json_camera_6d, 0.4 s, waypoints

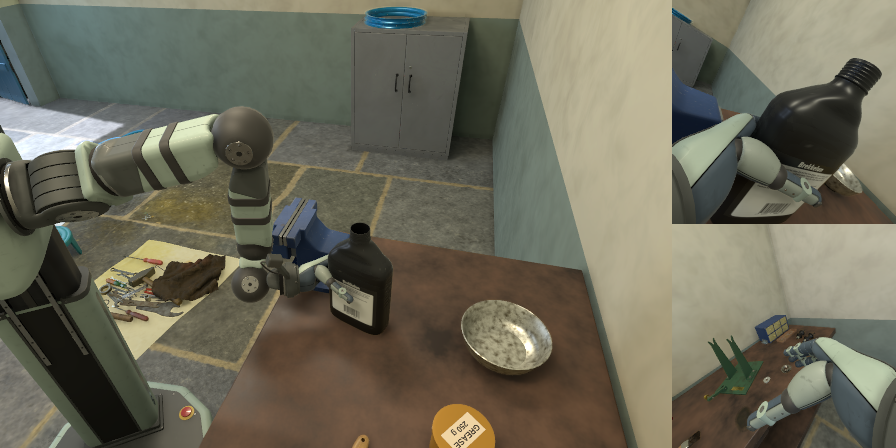R -515 156 245, 91 32 28, 3 61 -79, 81, tips 13 -10 103, 18 89 104, 3 90 105, -11 90 102. L 44 104 766, 89 33 -32, -46 55 -70, 73, tips 13 11 103, 18 -77 107, 3 -73 106, -11 -75 104. Camera 644, -2 -80 -60
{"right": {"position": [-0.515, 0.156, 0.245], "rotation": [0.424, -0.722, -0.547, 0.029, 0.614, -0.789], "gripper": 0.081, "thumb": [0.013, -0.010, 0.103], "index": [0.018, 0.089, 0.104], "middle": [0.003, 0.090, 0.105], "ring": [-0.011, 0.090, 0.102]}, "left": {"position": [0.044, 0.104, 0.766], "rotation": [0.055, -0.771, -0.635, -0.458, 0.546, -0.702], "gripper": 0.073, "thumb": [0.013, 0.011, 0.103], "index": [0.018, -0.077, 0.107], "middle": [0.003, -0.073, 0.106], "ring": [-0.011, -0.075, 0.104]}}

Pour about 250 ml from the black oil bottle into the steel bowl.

{"right": {"position": [-0.514, 0.156, 0.245], "rotation": [0.422, -0.723, -0.547, 0.029, 0.613, -0.789], "gripper": 0.081, "thumb": [0.013, -0.010, 0.103], "index": [0.018, 0.089, 0.104], "middle": [0.003, 0.090, 0.105], "ring": [-0.011, 0.090, 0.102]}, "left": {"position": [0.045, 0.104, 0.766], "rotation": [0.054, -0.771, -0.635, -0.458, 0.546, -0.702], "gripper": 0.040, "thumb": [0.014, 0.000, 0.105], "index": [0.019, -0.050, 0.105], "middle": [0.003, -0.051, 0.101], "ring": [-0.011, -0.050, 0.100]}}
